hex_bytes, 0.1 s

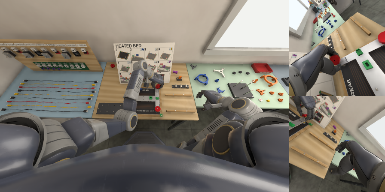R 340 532 226, 0 100 0, 0 0 100, 67, tips 15 5 124, 24 87 125, 6 88 125, -10 40 66, -21 40 59. L 92 620 390, 0 100 1, -100 0 -5, 14, tips 15 -33 123, 23 -64 125, 6 -62 124, -10 -43 56, -22 -41 51. Base. Head 0 63. Camera 685, 0 89 45, 100 0 0

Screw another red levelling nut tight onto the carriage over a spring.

8008008008008008004D0800800800800800800800800800800800800800800800800800800800800800DFB800800800800800800800800800800800800800800800800800800800800
